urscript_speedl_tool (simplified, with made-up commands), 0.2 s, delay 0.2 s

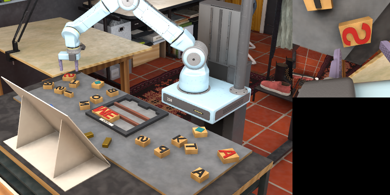R -369 789 1889, 1 100 1, -99 0 12, 69. Base. Camera 855, -1 45 89, 100 1 0

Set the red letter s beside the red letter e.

speedl(in_tool([0.048, 0.006, 0.061, -0.02, 0.03, 0.00]), a=5)
rq_move(11)
set_base([0.000, 0.000, 0.00])
